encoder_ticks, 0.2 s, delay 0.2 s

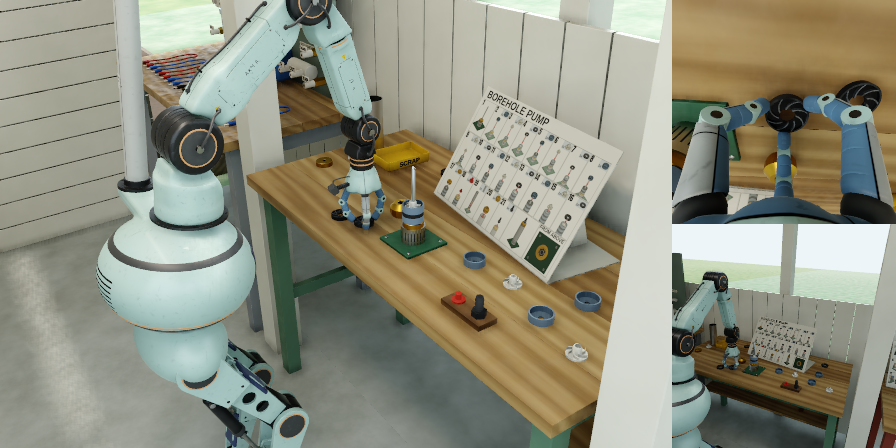R joints -2 37 118 -1 16 -62, 401 14 25, 0 0 -100, 44 90 0, 46, tips 0 -27 146, 28 17 146, -28 16 146. Torso joints 274. Base. Camera -421 -1302 880, 43 76 -49, 86 -52 -6
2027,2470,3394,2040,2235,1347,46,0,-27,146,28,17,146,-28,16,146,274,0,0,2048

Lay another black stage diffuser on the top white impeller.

2060,2360,3389,2054,2351,1301,31,0,-17,143,15,9,142,-15,9,142,274,0,0,2048
